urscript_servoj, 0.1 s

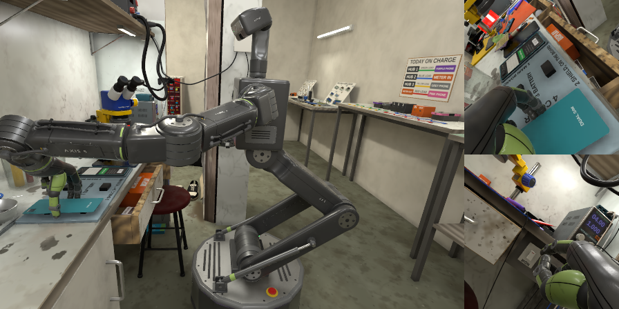R joints -64 40 27 109 23 26 23, 283 -447 637, 71 5 -70, 70 6 71, 0, tips 33 78 95, 29 110 121, 6 40 64, -10 38 59, -22 38 54. L joints 74 52 -66 50 113 -91 -90, 531 394 746, 3 -1 -100, -7 100 -1, 68, tips 15 -6 124, 24 -89 125, 7 -89 125, -10 -41 61, -22 -40 55. Torso joints 226. Base. Camera 168 978 1071, -7 -95 -30, -100 6 5
servoj([-1.1177, 0.7034, 0.4678, 1.9070, 0.4076, 0.4618, 0.4045]) # right
rq_move(255) # right
set_thumb([0.033, 0.078, 0.095]) # right
set_index([0.029, 0.110, 0.121]) # right
set_middle([0.006, 0.040, 0.064]) # right
set_ring([-0.010, 0.038, 0.059]) # right
set_little([-0.022, 0.038, 0.054]) # right
servoj([1.2860, 0.9094, -1.1436, 0.8726, 1.9655, -1.5876, -1.5729]) # left
rq_move(73) # left
set_thumb([0.015, -0.006, 0.124]) # left
set_index([0.024, -0.089, 0.125]) # left
set_middle([0.007, -0.089, 0.125]) # left
set_ring([-0.010, -0.041, 0.061]) # left
set_little([-0.022, -0.040, 0.055]) # left
set_torso([0.226])
set_base([0.000, 0.000, 0.0000])

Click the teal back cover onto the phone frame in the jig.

set_index([0.029, 0.110, 0.122]) # right
set_middle([0.005, 0.040, 0.065]) # right
set_ring([-0.010, 0.038, 0.058]) # right
servoj([1.2830, 0.9346, -1.1245, 0.9748, 1.9672, -1.5520, -1.5104]) # left
rq_move(112) # left
set_thumb([0.015, -0.010, 0.124]) # left
set_index([0.024, -0.087, 0.125]) # left
set_middle([0.007, -0.087, 0.125]) # left
set_little([-0.021, -0.040, 0.055]) # left
set_base([0.000, 0.000, -0.0001])
